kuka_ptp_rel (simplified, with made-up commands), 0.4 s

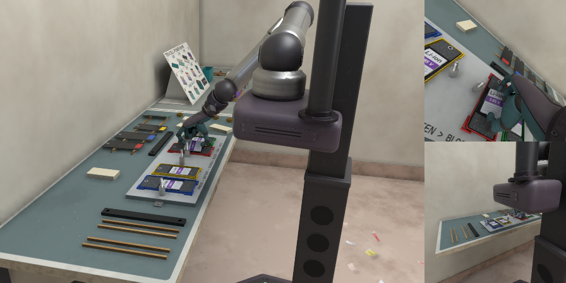R joints 89 77 46 124 22 -21 -107, 381 -163 36, -1 0 -100, 99 14 -1, 36, tips 15 12 112, 15 81 113, 6 45 64, -10 42 57, -22 41 52. Torso joints 794. Base. Camera -99 981 573, 31 -87 -39, -94 -34 1

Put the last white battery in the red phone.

PTP_REL {A1 0.15, A2 1.96, A3 -0.65, A4 -0.79, A5 -1.49, A6 -0.55, A7 -0.13}
GRIP(20.8)
